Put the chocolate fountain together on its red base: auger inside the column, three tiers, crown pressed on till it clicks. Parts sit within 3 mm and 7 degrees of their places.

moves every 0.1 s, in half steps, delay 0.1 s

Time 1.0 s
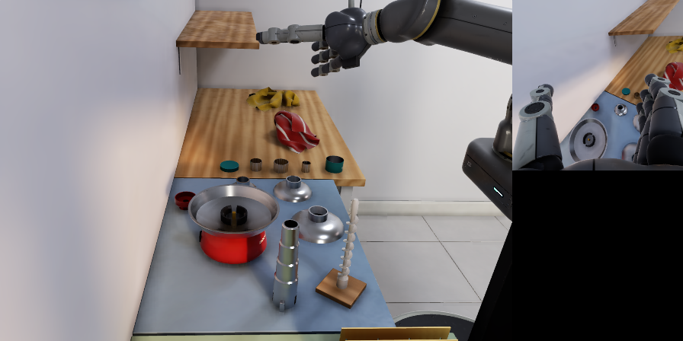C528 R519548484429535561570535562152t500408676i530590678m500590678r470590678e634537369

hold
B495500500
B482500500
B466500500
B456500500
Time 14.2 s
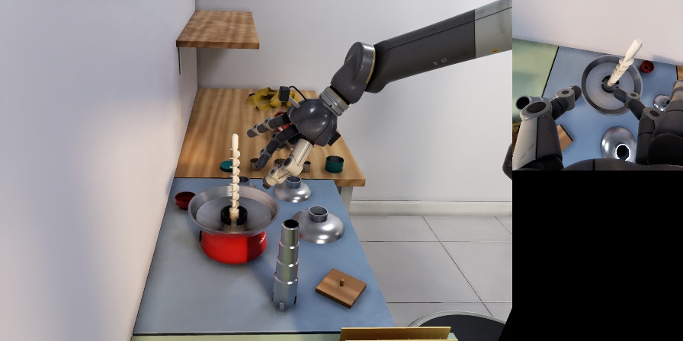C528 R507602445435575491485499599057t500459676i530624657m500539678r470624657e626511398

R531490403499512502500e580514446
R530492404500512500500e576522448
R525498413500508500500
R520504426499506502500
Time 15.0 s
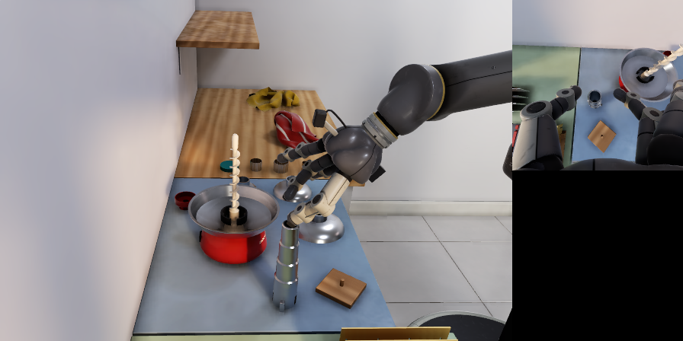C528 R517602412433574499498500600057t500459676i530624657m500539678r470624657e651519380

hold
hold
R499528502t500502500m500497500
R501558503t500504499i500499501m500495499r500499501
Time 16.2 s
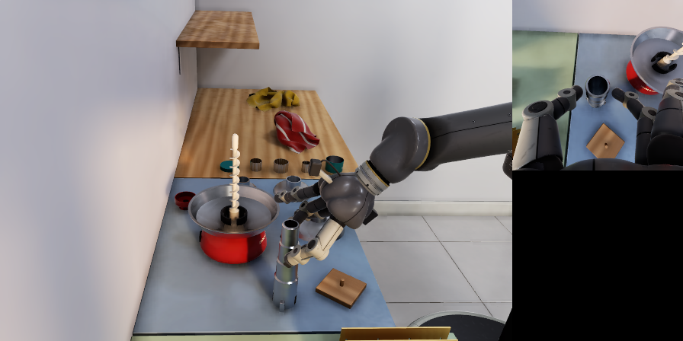C528 R518623412433574498498500600052t500461676i530621660m500536678r470621660e646532374

Ri500505496r500505496
Rt500505500i500503497m500496500r500503497
Rt500513500m500488500
R500502500t500513499m500488500
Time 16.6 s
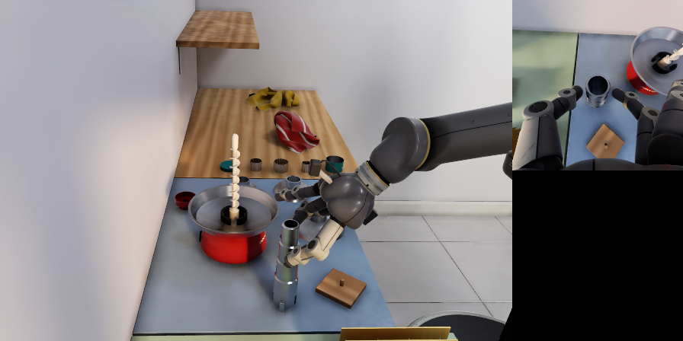C528 R518623412433574498498500600051t500462676i530624657m500536678r470624658e646532374

Rt500504500m500497500
Rt500504498i500498502m500494498r500498502
Rt500511496i500493506m500483494r500493506
Rt500518493m500473489
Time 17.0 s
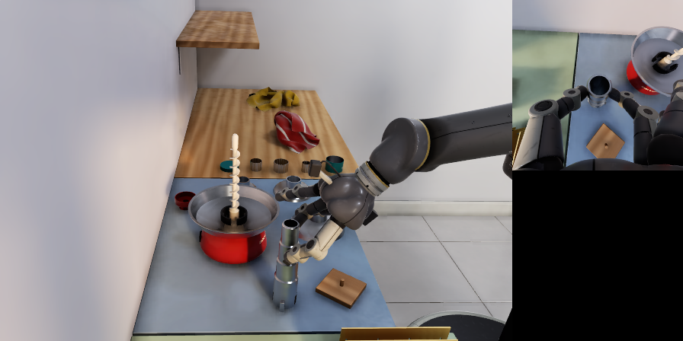C528 R518623411433574498498500600035t500470676i530625657m500528678r470625657e646532374

Rt500518494i500492506m500474490r500492506
Ri500492506m500476491r500492506
R500496500t500511497i500492506m500485495r500492506
R500478500t500508498i500492505m500488497r500492505
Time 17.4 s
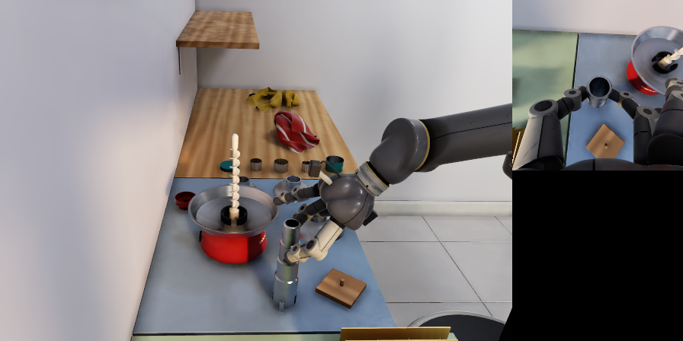C528 R518624412433574498498500600031t500472675i530617663m500526677r470616664e646532374

R499454502i500492505r500492505
R500428504500496500500t500509498i500492505m500486496r500492505
R496410507500494500500i500492505r500492505
R492402514500494500500t500511497i500492505m500483495r500492505e510438535
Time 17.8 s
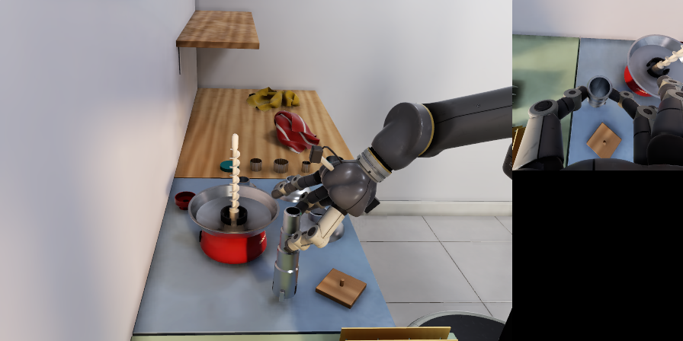C528 R517614412433574498496500600032t500472675i530606671m500526678r470606671e648525377

R489404519500492500500t500513496i500494503m500480493r500494503e506446535
R485406524501492498500t500515495m500477492
R482406529501492498500t500517494m500475490
R480408537500492500500t500519493i500498501m500472489r500498500
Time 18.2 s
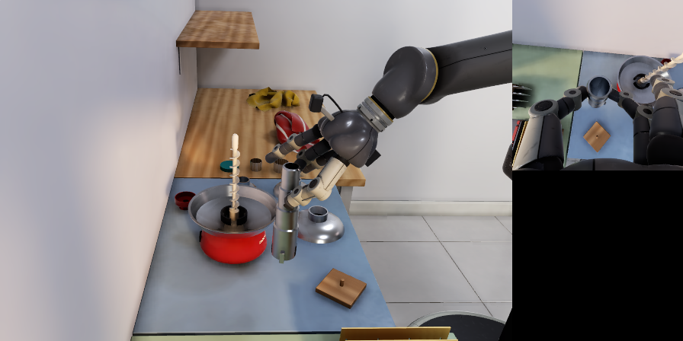C528 R516596415433574494491500600031t500472676i530598675m500526677r470598675e649512385

R478412540500492500500i500498501r500498501
R474418543498490499500r500498501
R470420550500490500500e471466548
R467422555500490500500e465474547
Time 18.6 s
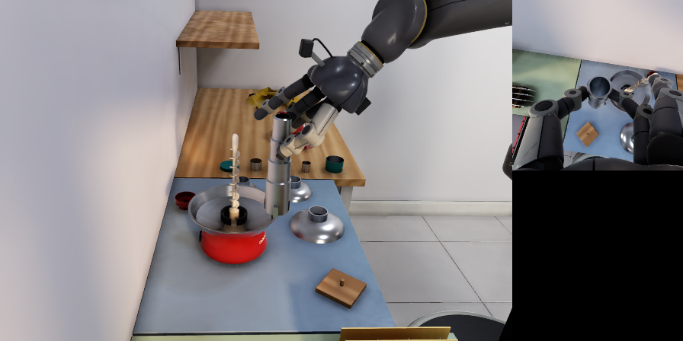C528 R510574424434575490484500599030t500472675i530596676m500526677r470595676e646502396

R466426557500490500500
R464432562500492500500
R462438566500492500500
R458446568499492502500
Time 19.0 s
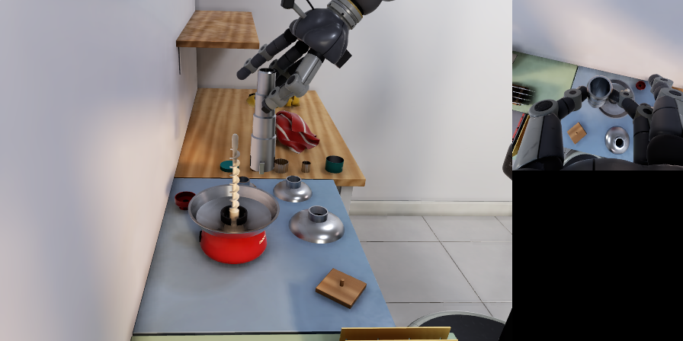C528 R504560435435575486478500598030t500472675i530596676m500526677r470595676e637496407

R456454572499494502500
R460472569500494500500
R464488560
R476506539499498502500
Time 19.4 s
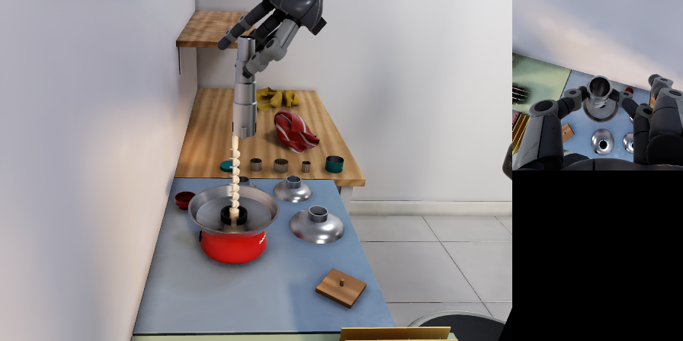C528 R493548452437575482472500596030t500472675i530595676m500526677r470595676e625495419

R489518519e481510506
R499514506
hold
hold
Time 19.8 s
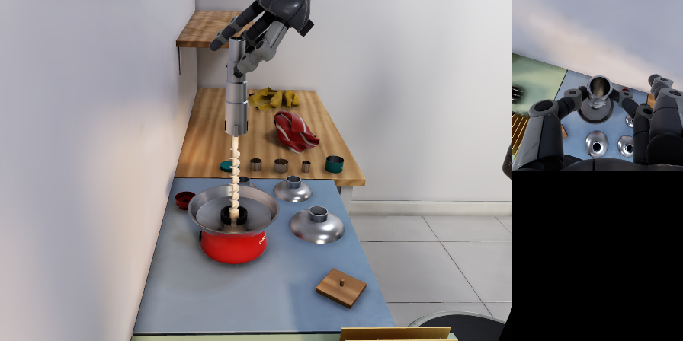C528 R490551457437575481471500596030t500472675i530595676m500526677r470595676e620497423

R500498500
hold
R500512500
R500532500501502498500
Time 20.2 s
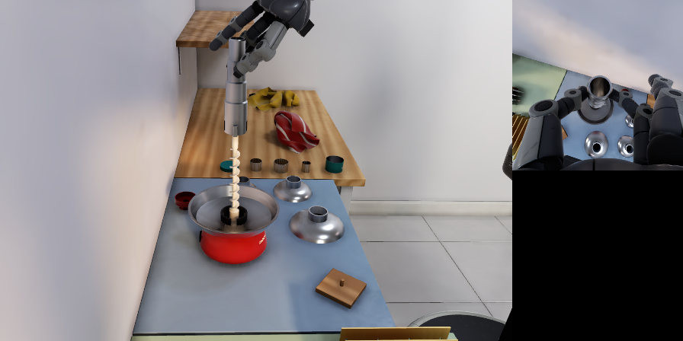C528 R490551457436575481471500596030t500472675i530595676m500526677r470595676e620497422

R499552497503504499500
R499564497
R501572498
R501582503e482520490
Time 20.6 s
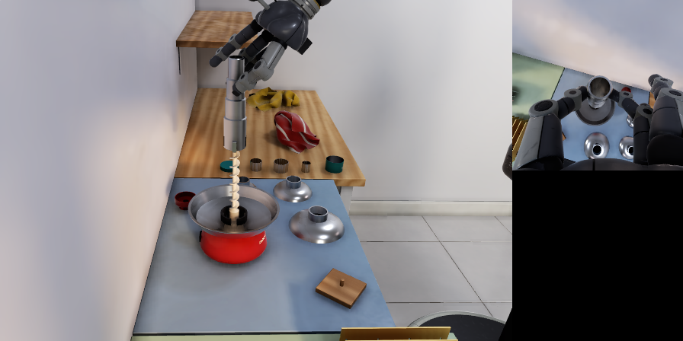C528 R490561457436575483472499596030t500472675i530595676m500526677r470595676e619499420

R499590502e477526487
R500594500e475526491
R503594499e474526493
R504590502e473528494
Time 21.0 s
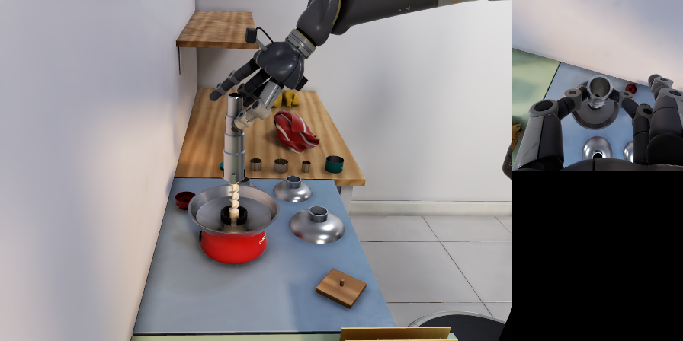C528 R489581457436575483472499596030t500472675i530595676m500526677r470595676e615504418

R502576501e477526496
R500554500e483520498
R502530501e489514499
R503512499
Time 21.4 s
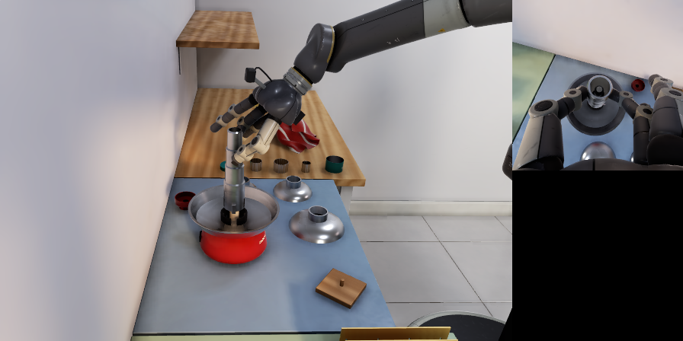C528 R489598457436575483473499596030t500472675i530595676m500526677r470595676e610510417

hold
hold
hold
R502500501
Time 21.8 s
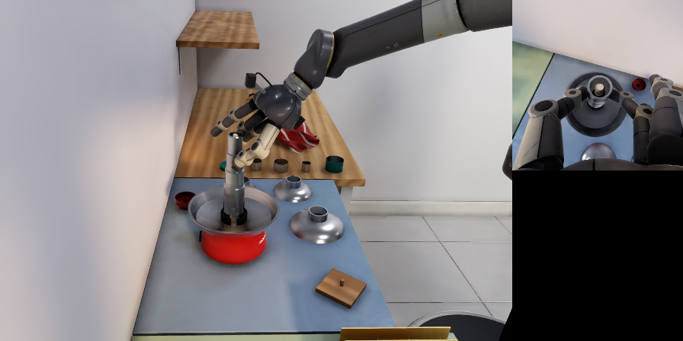C528 R490599457436575483473499596030t500472675i530595676m500526677r470595676e609510417

R502504501
R502508501
R501510503
R500510500
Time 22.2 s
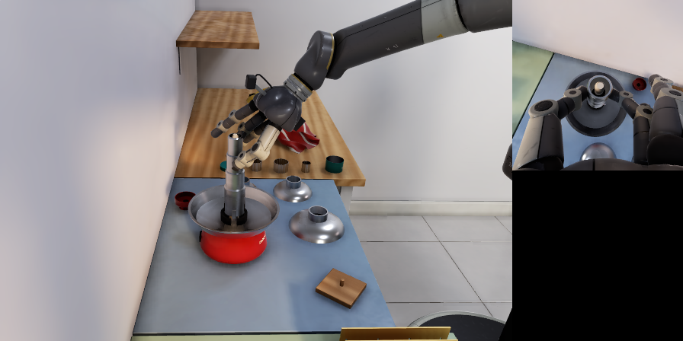C528 R490601457436575483473499596030t500472675i530595676m500526677r470595676e609511417

R500510500
R500510500
R502510501
R502510501
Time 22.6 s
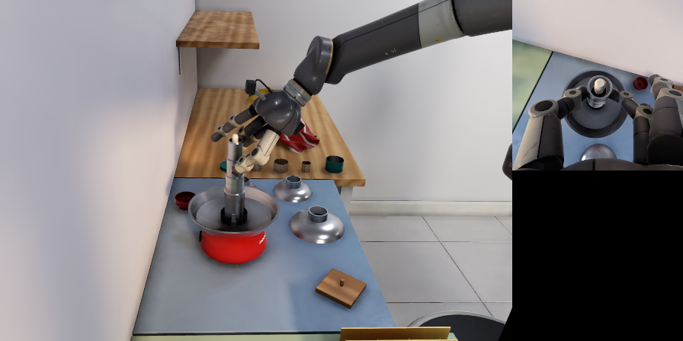C528 R490603457436575483473499596030t500472675i530595676m500526677r470595676e608512417

R500510500
R500508500
hold
hold
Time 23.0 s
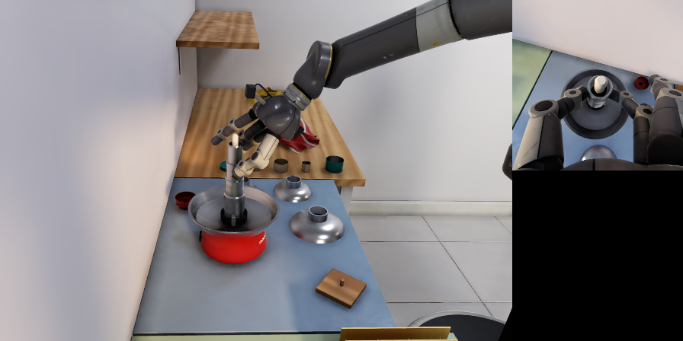C528 R490605457436575483473499596030t500472675i530595676m500526677r470595676e607513417

hold
R500504500t500514496i500499500m500477492
R500506500t500505499m500491498
Rt500499500i500501500m500501500
Rt500498500i500501500m500502500
Rt500497500m500503500
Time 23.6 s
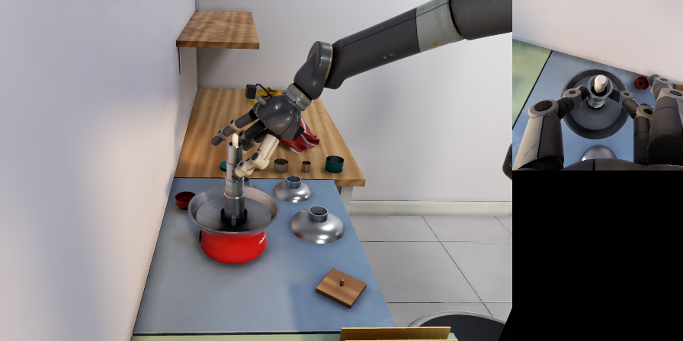C528 R490605457436575483473499596033t500471676i530596676m500528678r470595676e607513417

Rt500496500m500503500
Rt500488500i500513493m500511500r500513493
Rt500483500i500517490m500516500r500517491
Rt500486500i500516490r500521487
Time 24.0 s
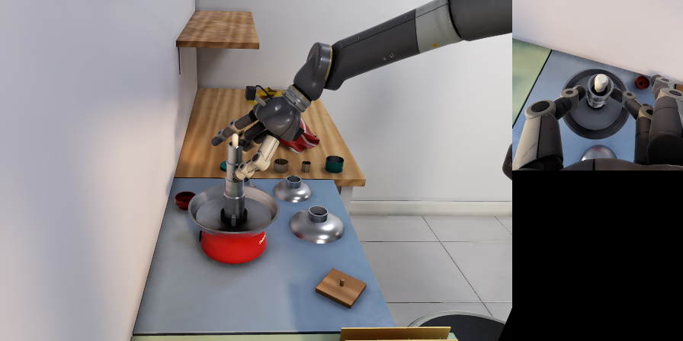C528 R490606457436575483473499596048t500464676i530602673m500535678r470601674e607513417

Ri500514490r500516489
Rt500496500i500513490r500512490
R504498502i500510492r500508493
R518494505i500506495r500505496
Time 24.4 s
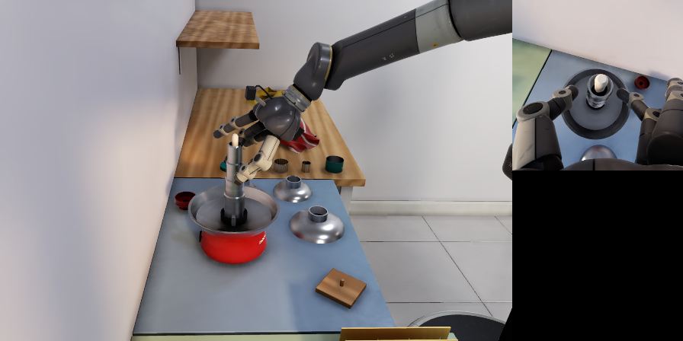C528 R490606457436575483473499596069t500453676i530620661m500545678r470620661e607513417

R538488510i500503497r500503497
R563488519497502501500e533462502
R581496526498504499500e538460502
R585512533500506500500r500504496e535466503
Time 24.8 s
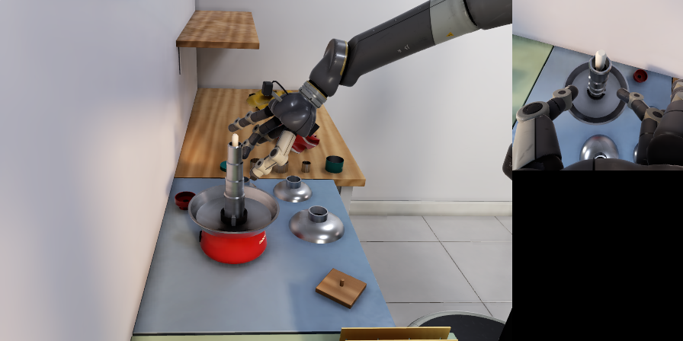C528 R500604460436575483474499597069t500453676i530624657m500545678r470621660e612507417

R583528532500508500500r500505496e526476503
R580538533498510499500e518486501
R577542533498510499500r500504496e510492499
R576546533498510499500r500501499e502500496
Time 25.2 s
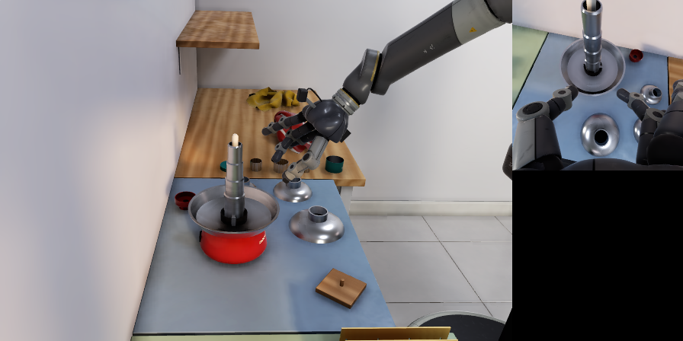C528 R519610468434574487480500598069t500453676i530624657m500545678r470624658e618502417

R574548532498510499500
R572554531500510500500
R567558528500510500500
R554558523500508500500
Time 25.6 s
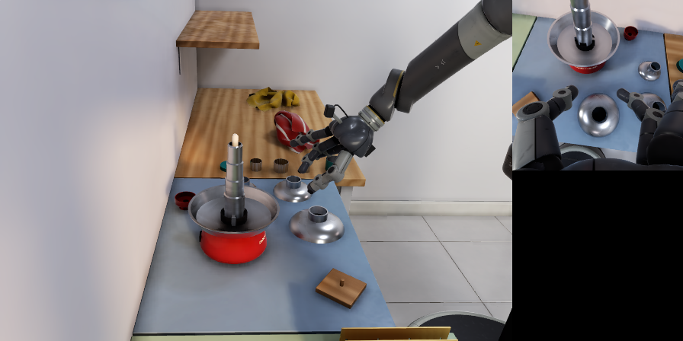C528 R535621475433574492488500599069t500453676i530624657m500545678r470625657e617503416

R540554519498506499500
R524546511499504497500
R511536506
R504520500
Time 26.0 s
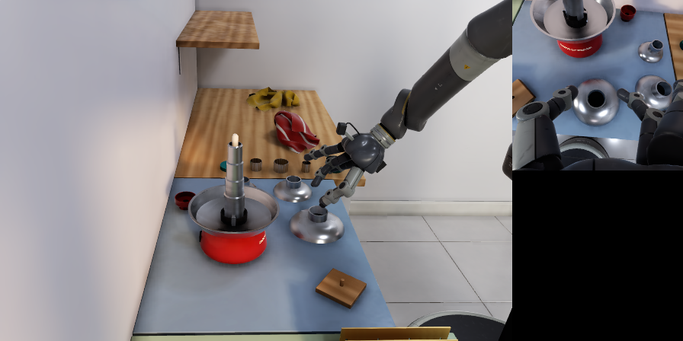C528 R542631478433574494492501600069t500453676i530624657m500545678r470624657e610510415

hold
hold
hold
R498532499t500502500m500497500
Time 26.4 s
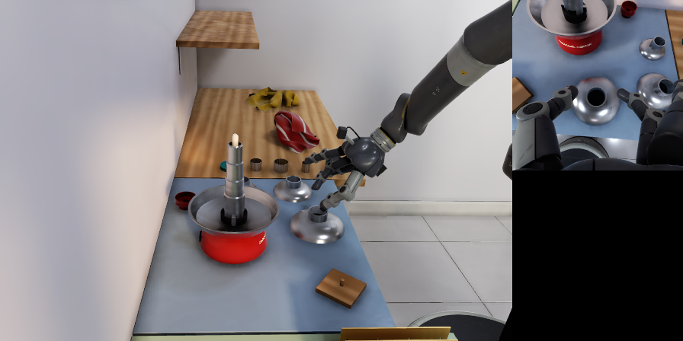C528 R543634478433574494492501600069t500453676i530624657m500545678r470624657e608513415

R498562499502502501500t500504500i500499501m500495500r500499501
R497562501t500502500i500501500m500498500r500500499
R500542500t500505500i500499501m500494500r500499501
R502520501t500501500i500501500m500501500r500501499
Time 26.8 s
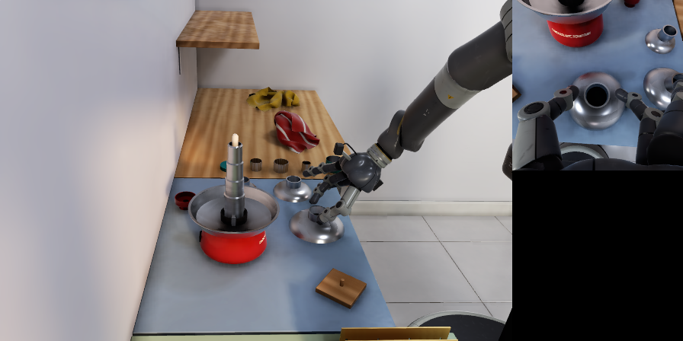C528 R542645478433574495493500600064t500455676i530625657m500542678r470623658e602522413

R502508501m500501500
Rt500499500
hold
Rt500504500m500496500
R499500497t500512500m500488500
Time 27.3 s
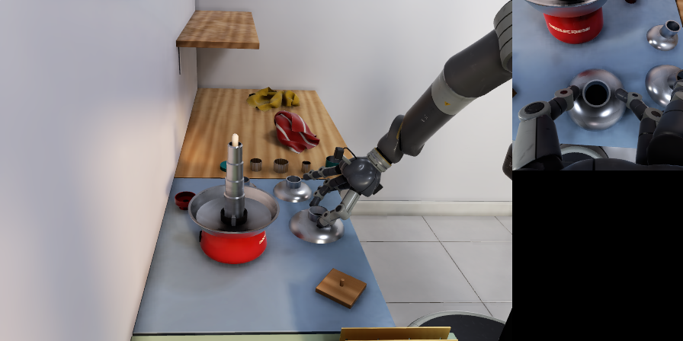C528 R543647478433574496493500600063t500456676i530625657m500542678r470625657e601525413

R499502497
Rt500503500m500498500
Rt500504499i500497502m500493499r500498502
Rt500511497i500493506m500482495r500493506
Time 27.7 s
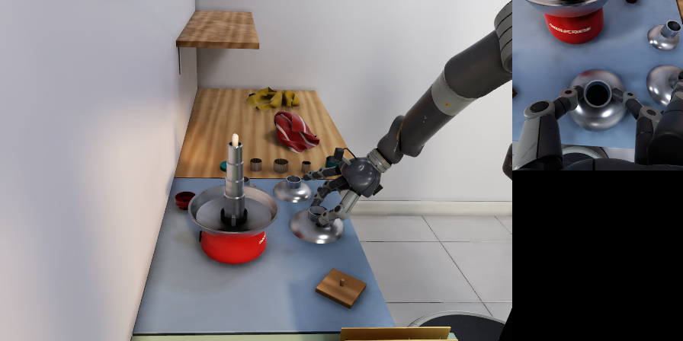C528 R542647478433574495493500600048t500464676i530625657m500535678r470625657e601525412

Rt500519495i500493506m500472491
R500496500t500519494i500492506r500492506
R500478500t500521494i500492506m500472490r500492506
R500452500i500492506r500492506
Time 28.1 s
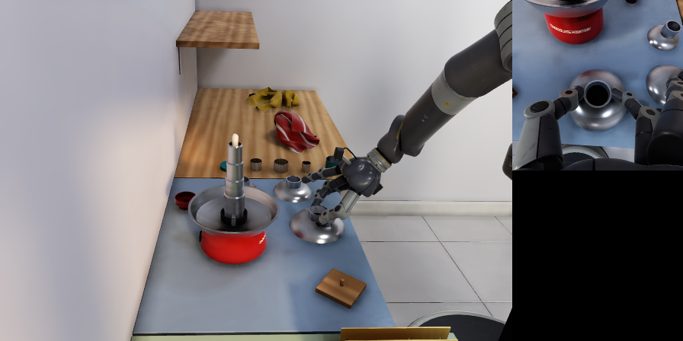C528 R542646478433574495493500600043t500465675i530616664m500532677r470616664e601525413

R498424499i500492505m500471490r500492505
R494402499i500492505r500492505
R489394496i500492505r500492505
R485396494i500492505r500492505
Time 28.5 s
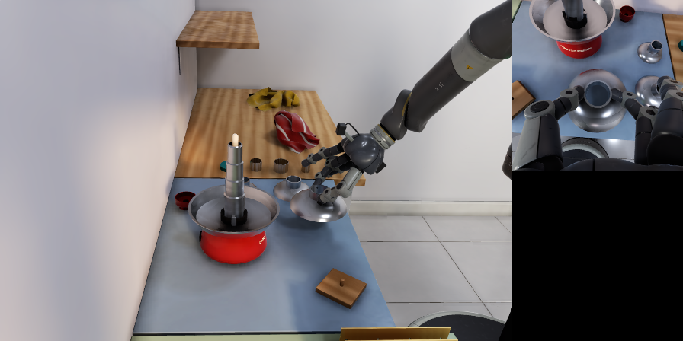C528 R541628477433574496493500600043t500466675i530607670m500532677r470607670e611510414

R477398492i500492504r500492504e580426521
R471398491e577436522
R464400487i500496502e572446523
R459402484i500496502r500496501e562458520
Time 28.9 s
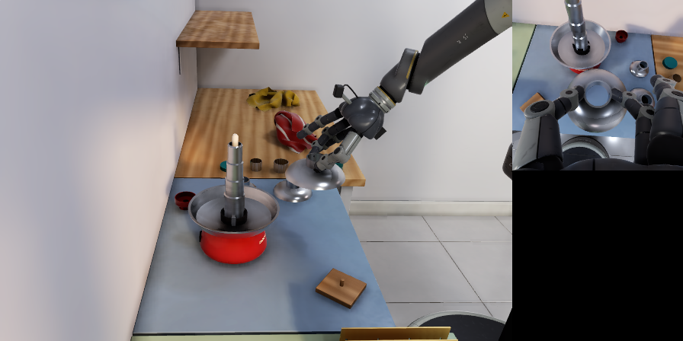C528 R536606475433574495493500600043t500466675i530598675m500532677r470598675e629493419

R452406480e548472513
R446410477e530488500
R440416476e510502490
R434422475499498502500e494514481
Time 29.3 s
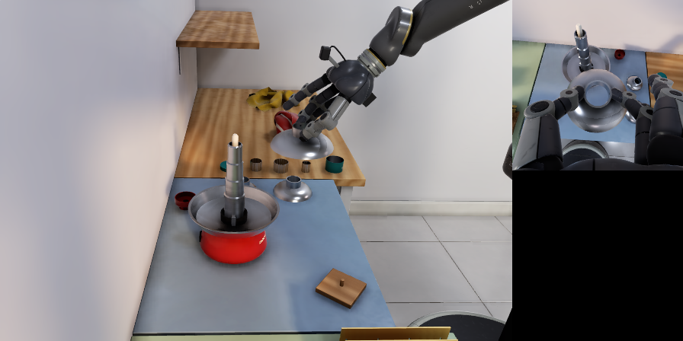C528 R525585471433574496493500600043t500466675i530595676m500532677r470594676e640487422

R425432470e477522476
R420440467
R412454465
R412470465
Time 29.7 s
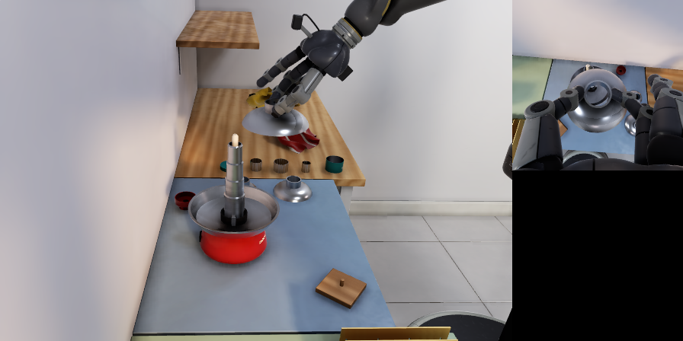C528 R508571464433574495492500600043t500466675i530595677m500532677r470594676e635491417

R419492469
R432512474
R457524483
R480528491
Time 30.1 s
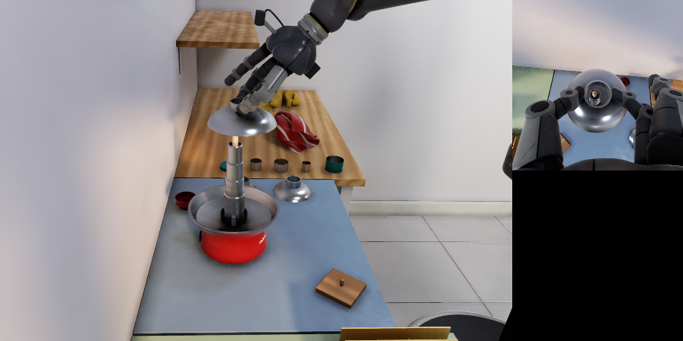C528 R492571458434575495492500600043t500466675i530595677m500532677r470594676e623500414

R495516497
hold
hold
hold
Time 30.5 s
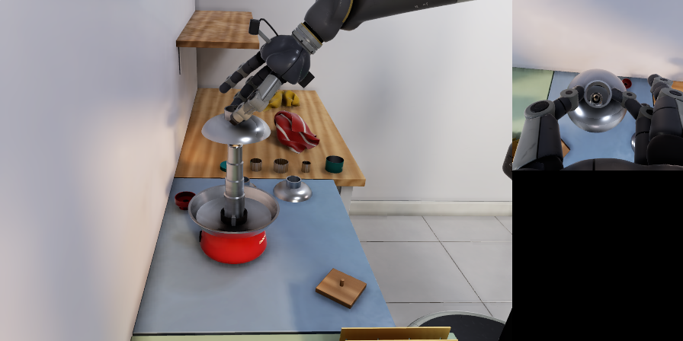C528 R490574457433574495492500600043t500466675i530594677m500532677r470594676e621502413

hold
R500522500e493512492
R498546499
R497570496
R500584500
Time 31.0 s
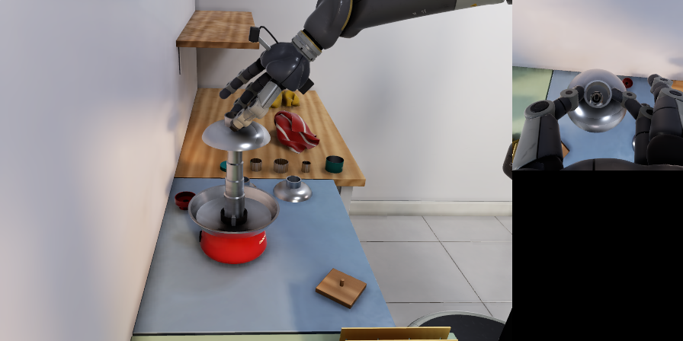C528 R490579457433574495492500600043t500466675i530594677m500532677r470594676e619504412

R502590501
R502590501e474534490
R502578501
R502564501
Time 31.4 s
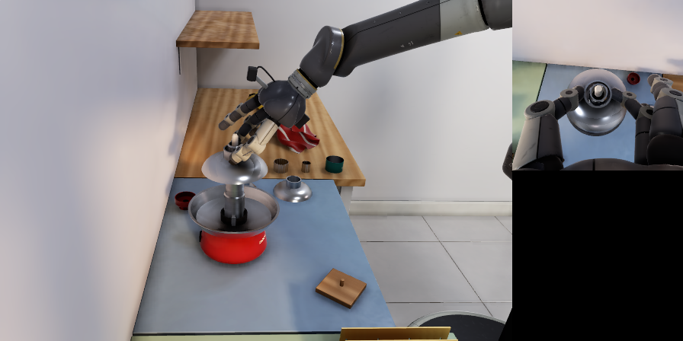C528 R490598457433574494492500600043t500466675i530594677m500532677r470594676e613510411

R500552500
R502548501
R502544501
R501540498
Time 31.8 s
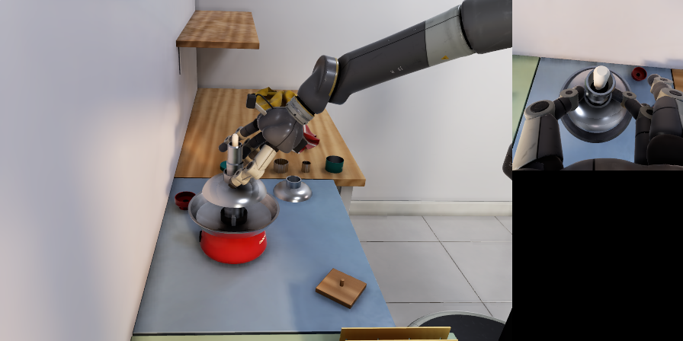C528 R490611457433574495492500600043t500466675i530594677m500532677r470594676e609516410

R500528500
R502518501
hold
hold
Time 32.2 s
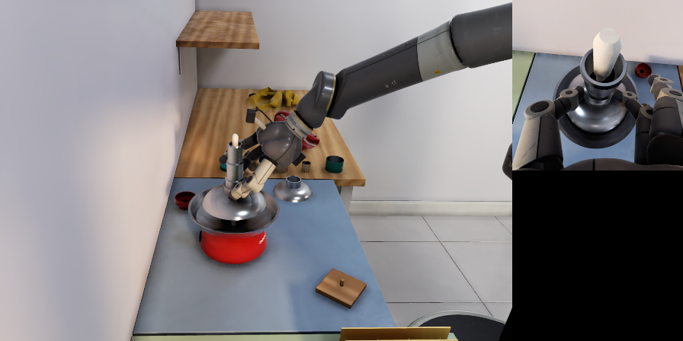C528 R490618457433574495492500600043t500466675i530594677m500532677r470594676e607520410

hold
R500504500t500515496m500478493
Rt500505499m500492498
Rt500499500m500501500
Rt500498500m500502500
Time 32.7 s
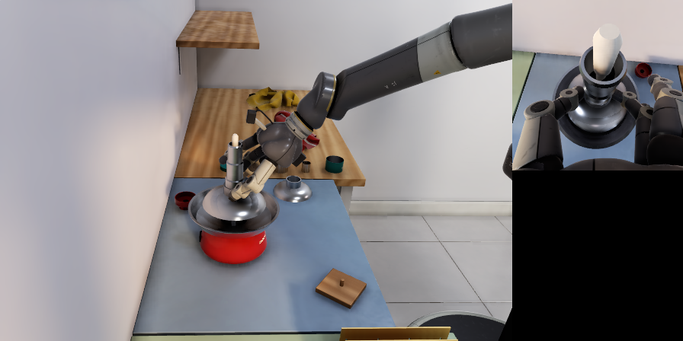C528 R490618457433574495492500600045t500465676i530594677m500533678r470594676e606520410

Rt500497500m500503500
Rt500496500m500504500
Rt500490500i500515492m500510500r500514493
Rt500489500i500517491m500511501r500517491
R500502500t500493500i500517490m500510501r500521488
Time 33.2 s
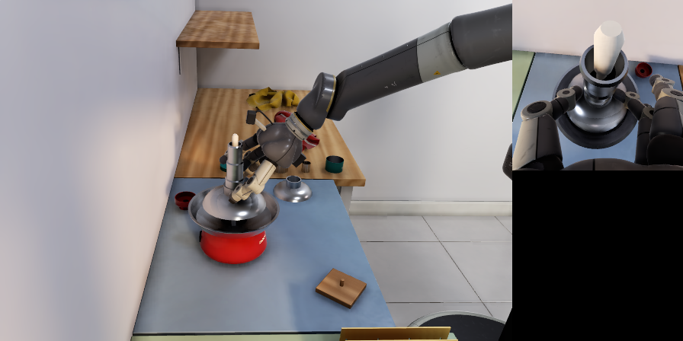C528 R490618457433574495492500600058t500459676i530601673m500539677r470601673e606520409

Rt500498500i500515489r500515490
R511496501i500513490m500499500r500512491
R530488503i500510492r500508493e519486490
R552482510500502500500i500506495m500497500r500506495
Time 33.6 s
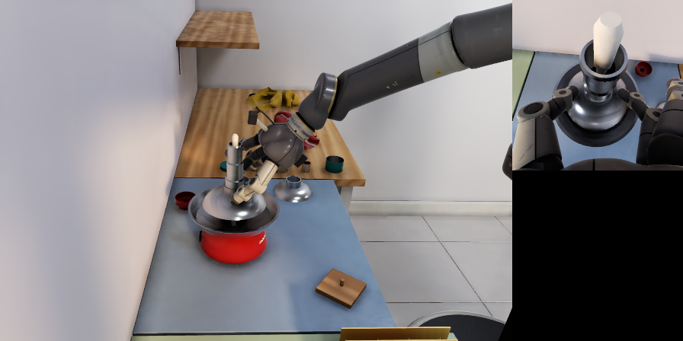C528 R491618457433574495492500600069t500454676i530618662m500546678r470619662e607519409

R573480524500506500500
R581486547501510498500
R573496567501512498500i500501499
R560508581499514497500
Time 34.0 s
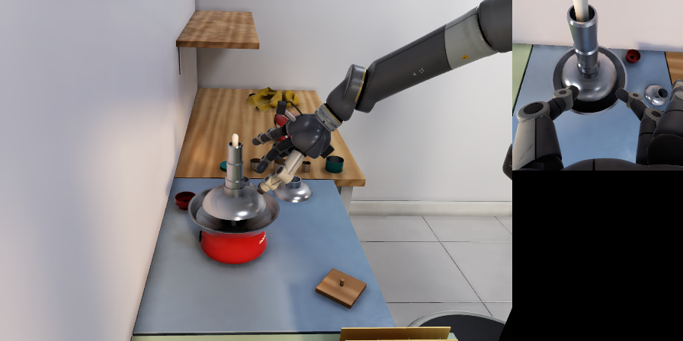C528 R507614464433574499498500600066t500454676i530624657m500544678r470625657e615512408

R550514591499518497500
R545520593499518497500
R540522593499520497500
R537524594499520497500
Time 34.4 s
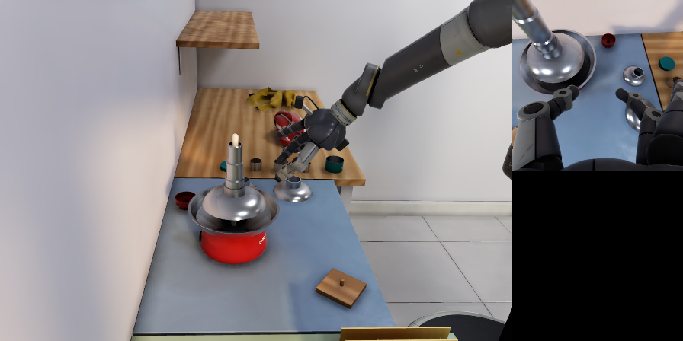C528 R518618484434575507511500599066t500454676i530624657m500543678r470625657e612510412

R536528593502518496500e461526522
R533530593501518498500e456532526
R530534592501518498500
R528538586499516497500
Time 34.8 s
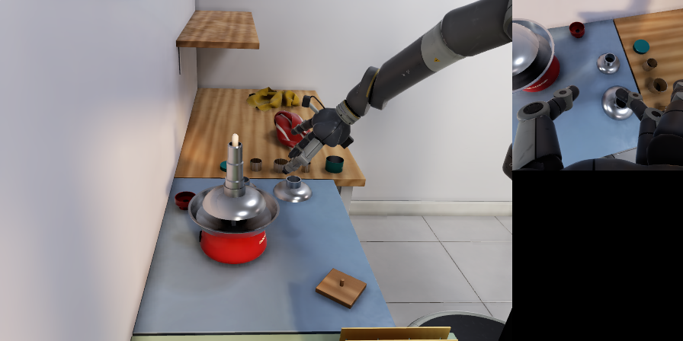C528 R525623503437576515523500597066t500454676i530624657m500543678r470625657e604515418

R521540573501512498500
R514538553501508498500
R510536531
R506528515500502500500
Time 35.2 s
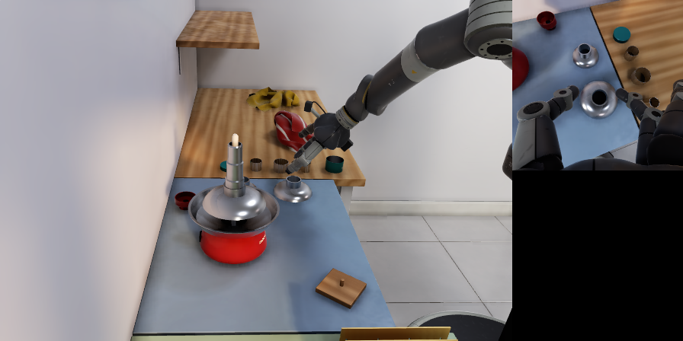C528 R530633520440577521532500595066t500454676i530624657m500543678r470625657e595523426

hold
hold
hold
hold
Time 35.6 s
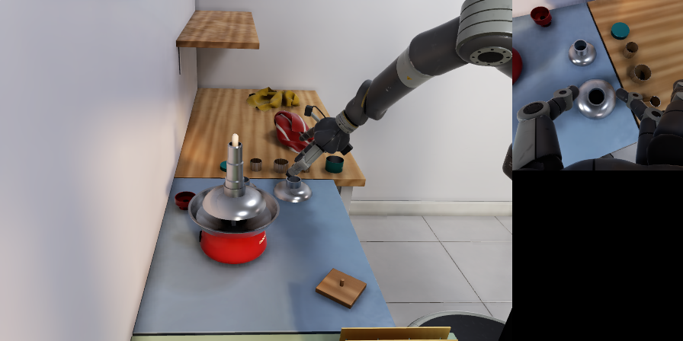C528 R531636521439577521533500594066t500454676i530624657m500543678r470625657e592526428

R500532500t500501500m500497499
R500560500502500501500t500507499i500497503m500489498r500496503
R499560502t500502500i500500501m500496500r500500501
R502540501t500509499i500495504m500489498r500496504
